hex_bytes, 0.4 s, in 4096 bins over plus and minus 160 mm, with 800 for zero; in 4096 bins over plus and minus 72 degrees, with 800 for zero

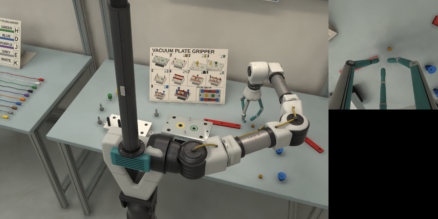R 387 1170 1175, -1 100 -1, 38 0 -93, 29, tips 0 -21 200, 18 11 199, -18 10 199. Base. Camera 1246, -2 68 73, 100 2 0

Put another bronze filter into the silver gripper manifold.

8C97DE92C800800800D4F800800800800800800800800800800800800
